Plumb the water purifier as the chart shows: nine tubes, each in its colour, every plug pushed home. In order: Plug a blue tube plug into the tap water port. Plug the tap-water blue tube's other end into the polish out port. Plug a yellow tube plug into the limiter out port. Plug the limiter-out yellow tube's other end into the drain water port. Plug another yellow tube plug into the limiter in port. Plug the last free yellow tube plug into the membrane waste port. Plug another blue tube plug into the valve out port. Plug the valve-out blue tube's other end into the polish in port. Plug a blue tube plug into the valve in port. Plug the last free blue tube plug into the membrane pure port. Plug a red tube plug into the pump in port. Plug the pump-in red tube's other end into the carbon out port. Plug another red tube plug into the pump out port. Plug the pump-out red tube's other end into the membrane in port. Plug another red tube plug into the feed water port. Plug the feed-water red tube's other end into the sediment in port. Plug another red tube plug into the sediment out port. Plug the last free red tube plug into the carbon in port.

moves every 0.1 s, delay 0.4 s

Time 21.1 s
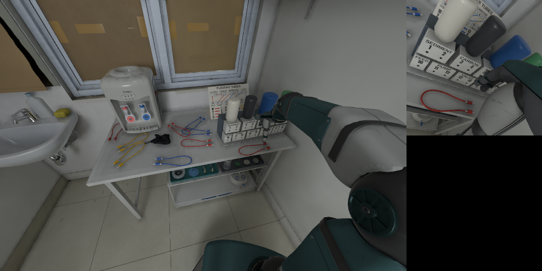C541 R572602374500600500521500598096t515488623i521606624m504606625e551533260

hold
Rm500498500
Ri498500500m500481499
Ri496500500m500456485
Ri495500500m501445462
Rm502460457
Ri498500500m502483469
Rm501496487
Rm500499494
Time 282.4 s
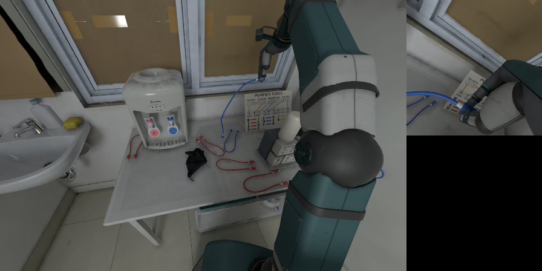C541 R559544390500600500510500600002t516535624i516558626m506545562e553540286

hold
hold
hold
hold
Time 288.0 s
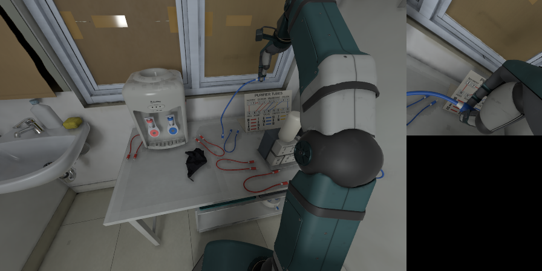C541 R559544390500600500510500600002t516535624i516558626m506545562e553540286

hold
hold
hold
hold
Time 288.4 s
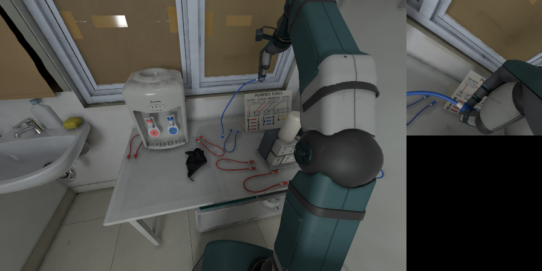C541 R559544390500600500510500600002t516535624i516558626m506545562e553540286

hold
hold
hold
hold
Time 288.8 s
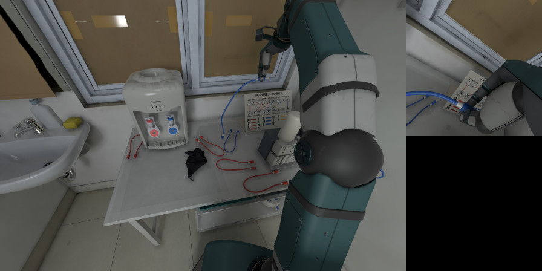C541 R559544390500600500510500600002t516535624i516558626m506545562e553540286

hold
hold
hold
hold
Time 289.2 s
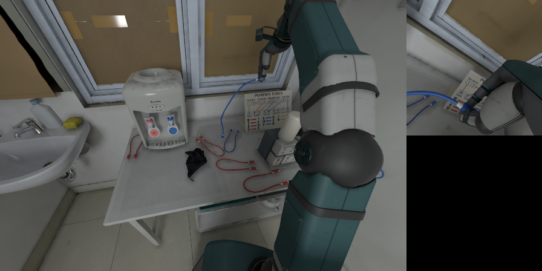C541 R559544390500600500510500600002t516535624i516558626m506545562e553540286

hold
hold
hold
hold
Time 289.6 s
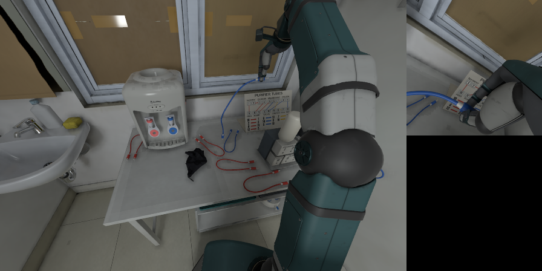C541 R559544390500600500510500600002t516535624i516558626m506545562e553540286

hold
hold
hold
hold
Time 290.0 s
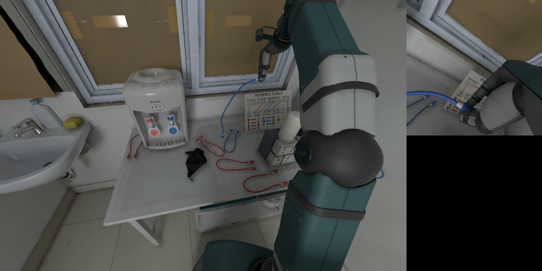C541 R559544390500600500510500600002t516535624i516558626m506545562e553540286

hold
hold
hold
hold
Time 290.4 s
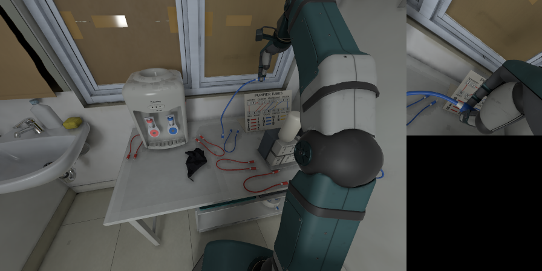C541 R559544390500600500510500600002t516535624i516558626m506545562e553540286

Rt503529487
hold
hold
hold
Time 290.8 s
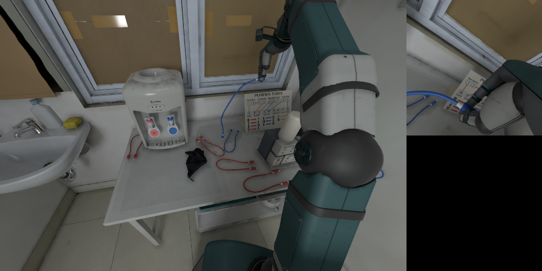C541 R559544390500600500510500600002t516535624i516558626m506545562e553540286

hold
hold
hold
hold
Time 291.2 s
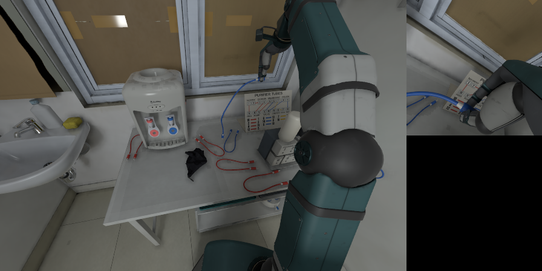C541 R559544390500600500510500600002t515535624i516558626m506545562e553540286

hold
hold
hold
hold
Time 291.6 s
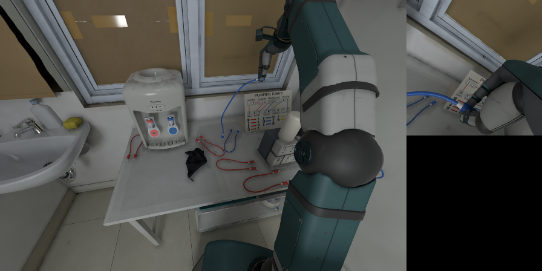C541 R559544390500600500510500600002t515535624i516558626m506545562e553540286

hold
hold
hold
hold
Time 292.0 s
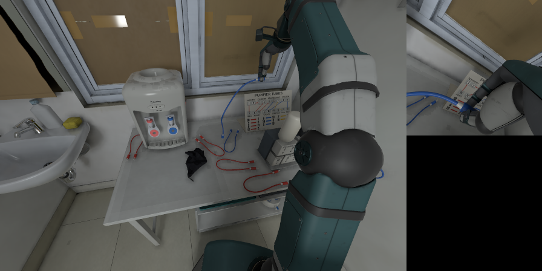C541 R559544390500600500510500600002t515535624i516558626m506545562e553540286

hold
hold
hold
hold
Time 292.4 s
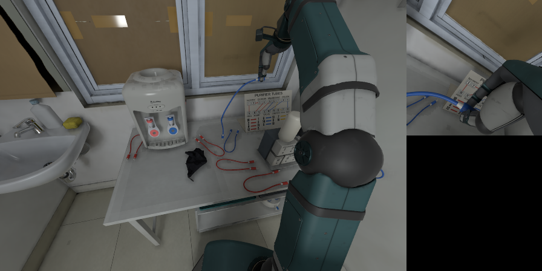C541 R559544390500600500510500600002t515535624i516558626m506545562e553540286

R487501497500503504500
R473501493499506508500
R459501488499508512500
R451502486498511514500
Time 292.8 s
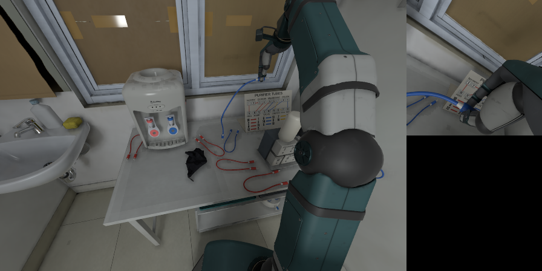C541 R559544390500600500510500600002t515535624i516558626m506545562e553540286

R447502485497512516500
R445502485496512516500
R444503485496511515500
R443503485496511515500
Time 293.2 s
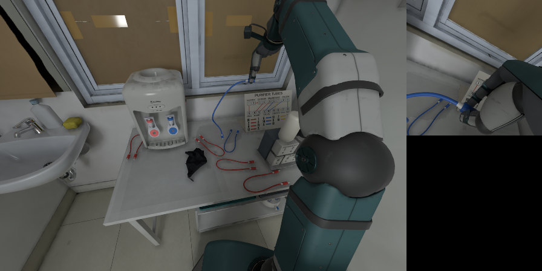C541 R546545386487599499519503598002t515535624i516558626m506545562e550538282

R443502485495511514500
R444502485494510514500
R443503485493511513500
R443504484493511513500
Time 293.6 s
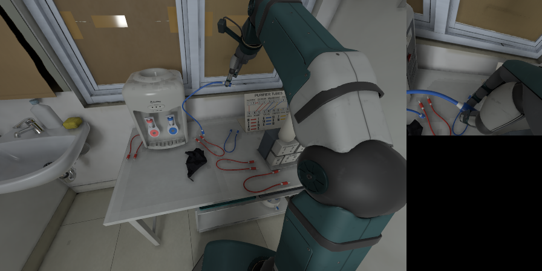C541 R522546380464593499534514593002t515535624i516558626m506545562e546536275

R443504484493511512500
R443503484492511512500
R442503484492511511500
R442503484492511511500
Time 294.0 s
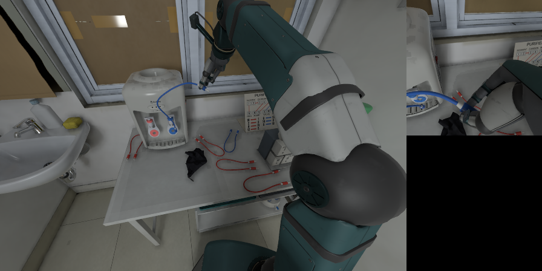C541 R498547374446584498544530584002t515535624i516558626m506545562e542536273

R442503483491512510500
R443504482491512509500
R446510482490512508500
R450517481490511506500
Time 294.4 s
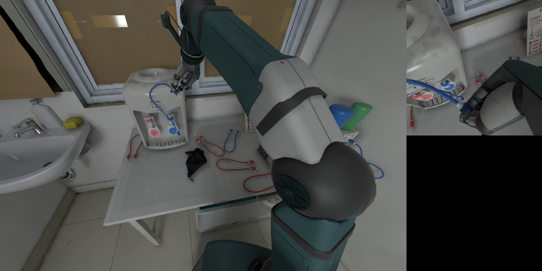C541 R474548368432574499551547572002t515535624i516558626m506545562e536537274

R460528481490509503500
R472538481491506500500
R486543483493503497500
R495546486494500496500
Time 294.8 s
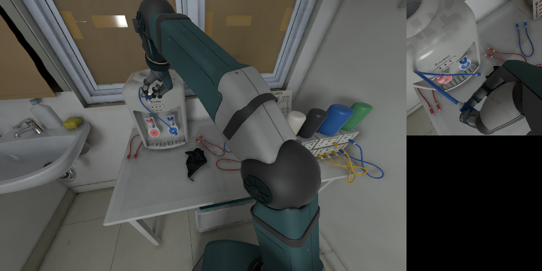C541 R451551361424565502555563554002t515535624i516558626m506545562e527540279

R500547488494499495500
R503546489494499495500
R505546488495499495500
R505545487495498495500
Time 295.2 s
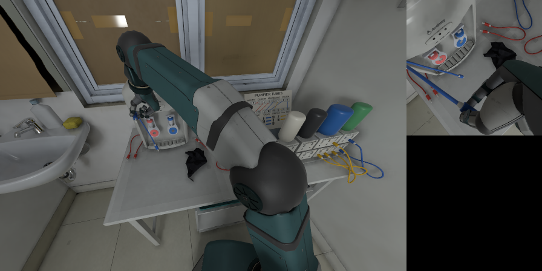C541 R440568354425566500560568542002t515535624i516558626m506545562e523541278

R506544484496498496500
R506544482497498497500
R508542480498498498500
R508542479498498498500
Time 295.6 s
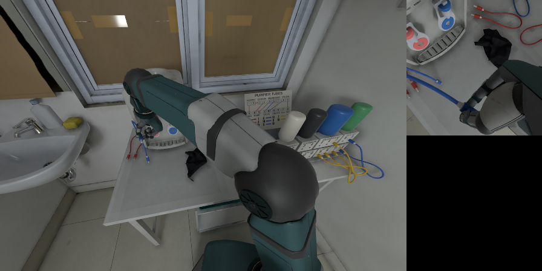C541 R442589348430571493564567537002t515535624i516558626m506545562e524540275

R508541477499497499500
R509540475499497499500
R510539474500497499500
R509539474500497500500
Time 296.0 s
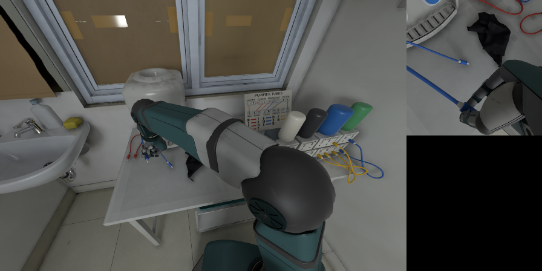C541 R444608340433574488566566537002t515535624i516558626m506545562e526539272

R508539473500496500500
R509538472500496500500
R509537470500496500500
R508534468500495500500
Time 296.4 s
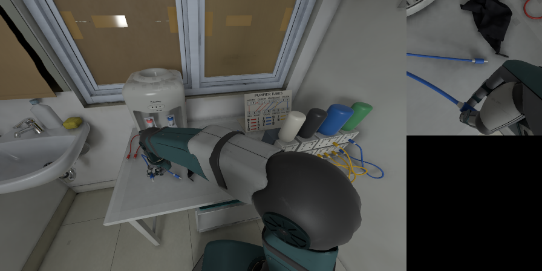C541 R448625329434574485565565539002t515535624i516558626m506545562e528537269

R506530465500493500500
R506526464500493499500
R508521468500494500500
R511518474500496500500
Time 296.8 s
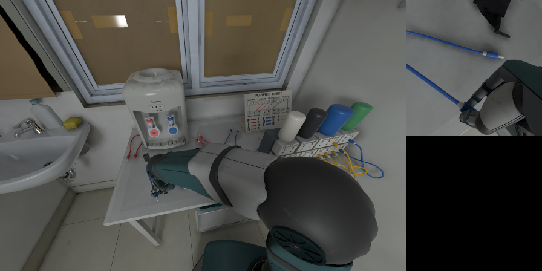C541 R451642316435574481562566543002t515535624i516558626m506545562e528536266

R511514482
R508509489500499499500
R505505495
hold
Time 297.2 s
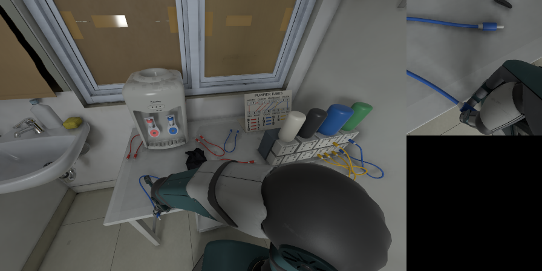C541 R455653302437574475558565549002t515535624i516558626m506545562e528536264

R500500500500500500500
hold
hold
hold
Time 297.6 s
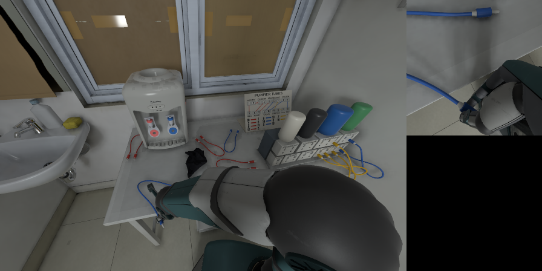C541 R458656298438574474558565549002t515535624i516558626m506545562e528536263

hold
hold
R500500503
R499500505500501500500
hold
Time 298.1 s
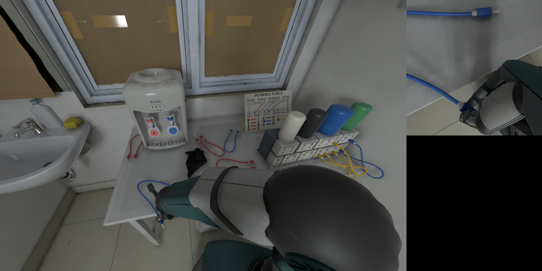C541 R458656298438574474557565549002t515535624i516558626m506545562e528536263

hold
hold
hold
hold
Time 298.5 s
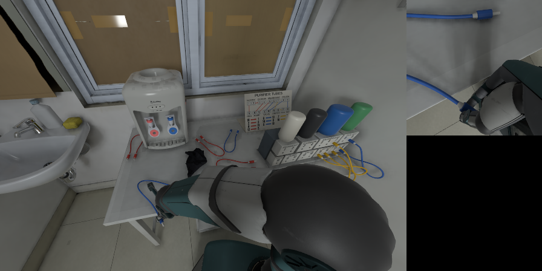C541 R457656299438574474558565549002t515535624i516558626m506545562e528536263

Rt502516495i503484494
Rt500501500i500499500
Rt500498500i500502500
Rt500497500i499504500
Rt500491499i499509499m500500502
Ri499509499m500497504
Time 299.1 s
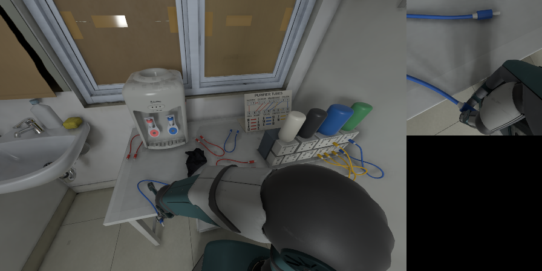C541 R457656299438574475558565549003t515534624i516558626m506545562e528536263

Rt500495500i500506500m500499505
Ri500501500m500499507
R500495500m500500503
R500486500m500500502
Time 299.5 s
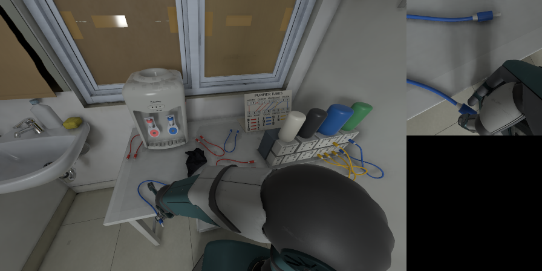C541 R457656299438574475558565549012t515528624i515565625m506545563e528536263

R500475500m500500502
R500465500
R500464500m500500502
R500470500m500500502
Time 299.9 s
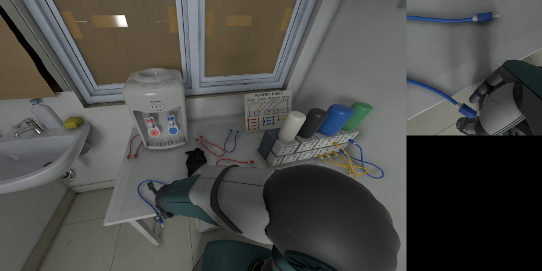C541 R457655299438574475558565549016t515525624i515569625m507543569e529536263

R499481500m500500502
R500492499m500500502
hold
hold
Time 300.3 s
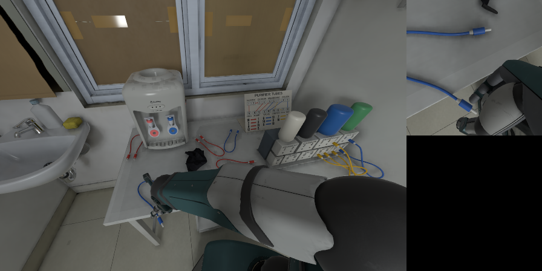C541 R457641299438574475558565549016t515525624i515569625m507543572e537533258

hold
Rt500499500i500502500m499501501
Rt500491502i500511502m499501509
Rt500478502i502523502m498513534
Rt500471500i504530499m498542547
Rt500472497i502522498m498555539
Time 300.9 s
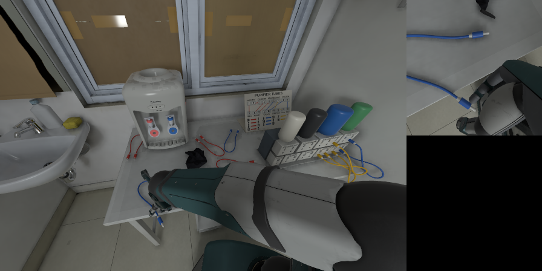C541 R457637299438574475558565549016t515525624i515569625m507543574e539533256

Ri504514497m500544516
Rm500526502
Rm500512499
hold
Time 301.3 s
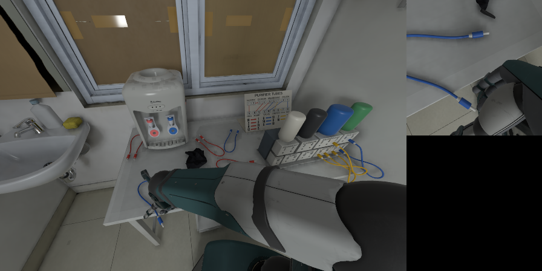C541 R457638299438574475558565549067t515500626i518596626m504568618e539533256

R499500500500496499500t500511501i501488501m500488500
R498501500501488498500m500488500
R496502500502479496500t500514501i500488500m500488500
R494502500502471495500t500512500i500490500m500488500
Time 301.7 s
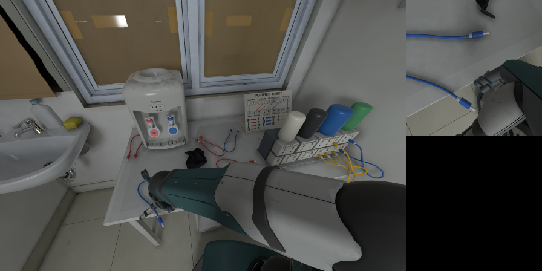C541 R457638299438574475558565549096t515488623i521605624m504605625e539533256

R493502499502466494500t500512500i500489500m500488500
R493502498501465494500t500512500i500489500m500488500
R493503498501465494500t500511500i500489500m500488500
R492503497500465495500t500510500i500488500m500488500
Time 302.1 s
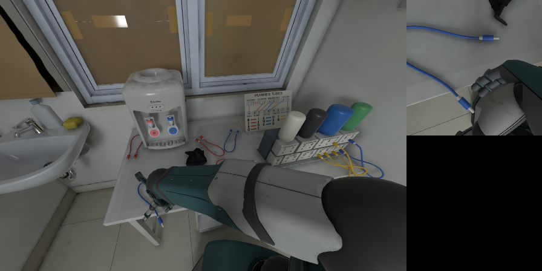C541 R457638299448577463548562562075t515502625i521591626m504592625e537533258

R492503497500464495500t500509500i500494500m500495500
R493503497500464496500t500502500i500495500m500496500
R493503496499465496500t500503500
R493503496499465496500t500502499i500497499
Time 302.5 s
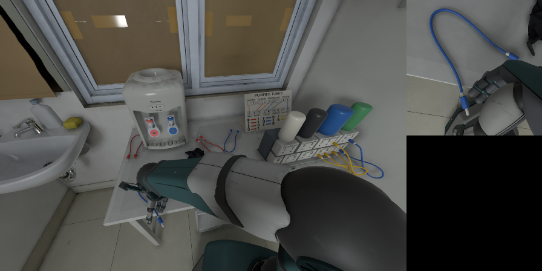C541 R455639297480581445515558580045t515516625i521576626m504576625e530535262

R493504496498465496500t501511498i500492498m500496499
R493505496498465496500t500503499i500498499m500499499
R494507497497464497500t500508499i500496499m500497499
R495509497497465497500t499496501i500504501m500501501
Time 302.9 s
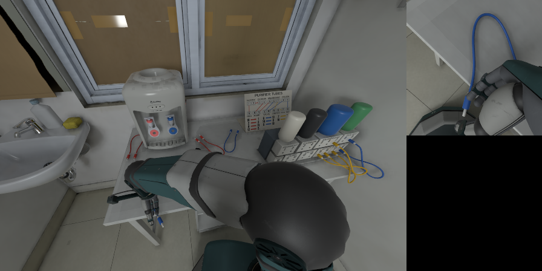C541 R453641296516581443476559577034t515522625i521570626m504570625e523538265

R496510497496465496500
R496510498495465496500
R496511498495465497500m500501500
R497511497494465498500
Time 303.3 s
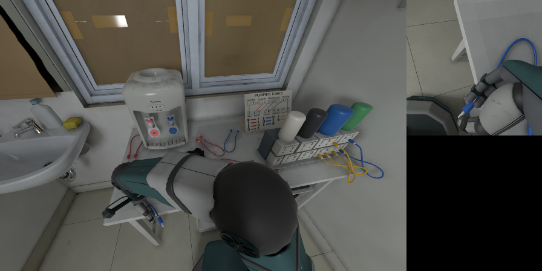C541 R451643295548577458444564553022t515529623i521565624m504567624e515541268

R498511497494465497500
R498511498493465497500
R501513502494471498500
R507518507495482499500
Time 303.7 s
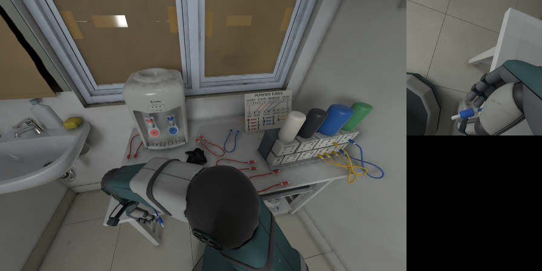C541 R450648295568572483430570513030t515524624i521569625m504569626e507546270

R511518510497491499500
R509514509499498500500
R506508506
hold
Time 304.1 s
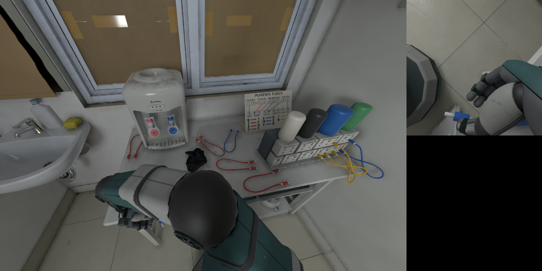C541 R450653296572569509435571475030t515524624i521569625m504569625e501550271

R501501500
hold
hold
R501500500499499499500
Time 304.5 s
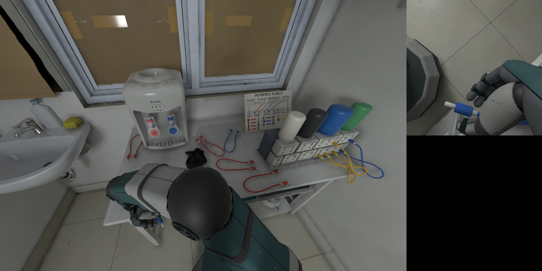C541 R454658299572569511436571471030t515524624i521569625m504569625e500552274

R502500500498498498500t501505500i500496500m500495500
hold
Rt500505500i500495500m500495500
R500499500500500500500t500504500i500495500m500495500
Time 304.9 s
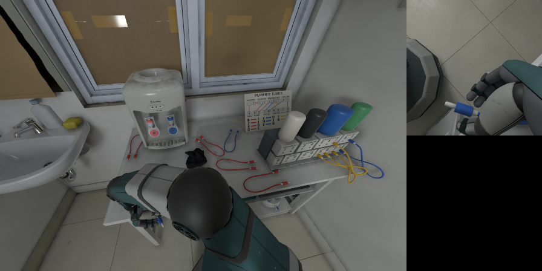C541 R454658299572569511436571471030t515524624i521569625m504569625e500552274

Rt500504500i500495500m500495500
Rt500504500i500495500m500494500
Rt500504500i500495500m500494500
Rt500504500i500495500m500494500
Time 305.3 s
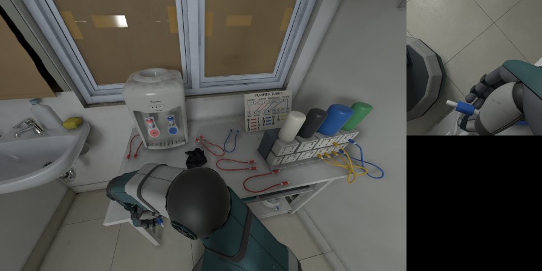C541 R454658299573568511438572469020t515529624i521564625m504564625e499553274

Rt500499500i500500499m500494500
Rt500504499i500497499m500499499
Rt501509497i499495498m500499498
hold
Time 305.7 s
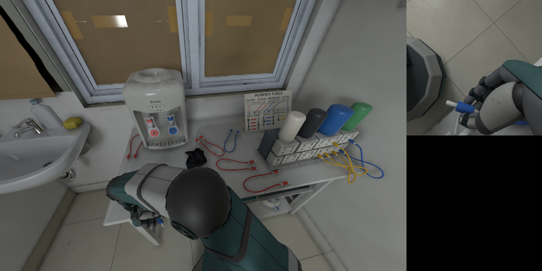C541 R454658299573568511438572469011t515532625i521559626m504557626e499553274

Rm500498499
Rm500497499
Ri500494498
hold
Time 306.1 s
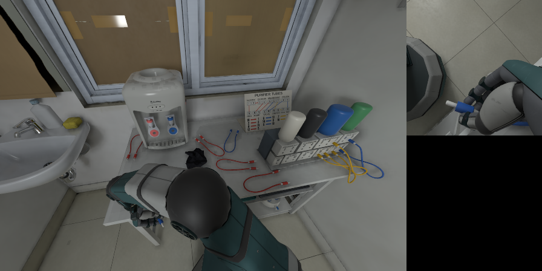C541 R454658299573568511438572469009t515533624i521558625m504556626e499553274

Rt500508498
hold
hold
R501487497500499500500t501512496i499491497m501496498
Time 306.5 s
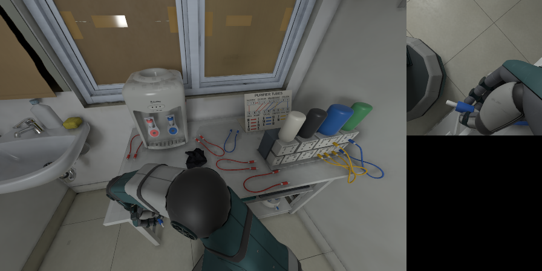C541 R454658299573568511438572469009t515533624i521558625m504556626e499553274

R502471494t501516495i499489496m501494497
R502456492500498500500
R501446492
R499441494500499501500t502516495
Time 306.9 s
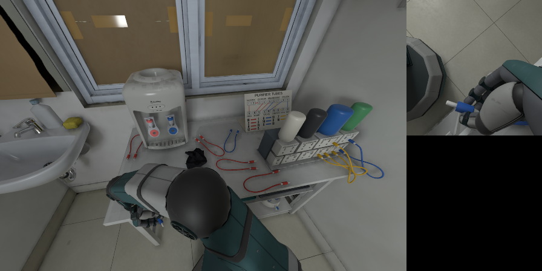C541 R454658299573568511438572469009t515533624i521558625m504556626e499553274

R498441496501500501500
R497441498501500501500
R497440498501501501500
R498441498501502502500
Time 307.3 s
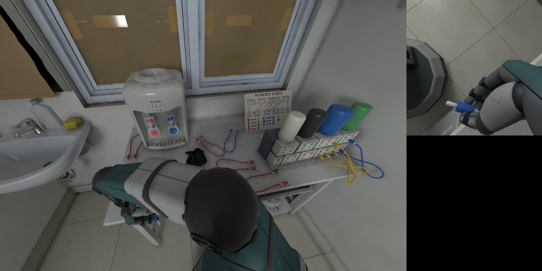C541 R455638296572568513438572467008t515534624i521558625m504556625e507546269

R499441498502502503500
R500440497502503504500
R501440496503504505500
R502441495504506507500
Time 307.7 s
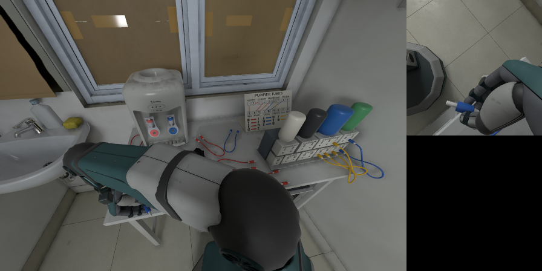C541 R453612295570570514436570469008t515534624i521558625m504556625e514541265

R505440495504508508500
R511442493504509508500
R518447490503512507500
R531465486501515502500
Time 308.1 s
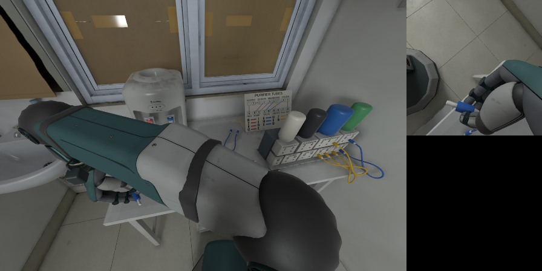C541 R453586294565575514429566475008t515534624i521558625m504556625e520538263

R544486484498517496500
R550506486496518490500
R551520489495518487500
R550527495495520486500
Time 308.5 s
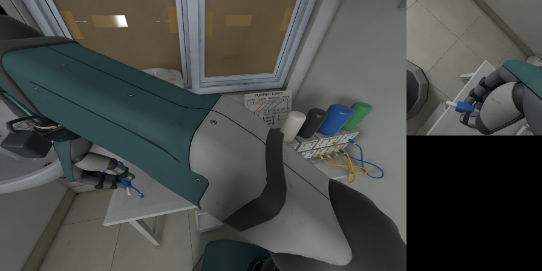C541 R459563290558581508420559491008t515534624i521558625m504556625e527536260

R551529501494523485500
R552530509494527485500
R550529514494529485500
R549527516493531486500
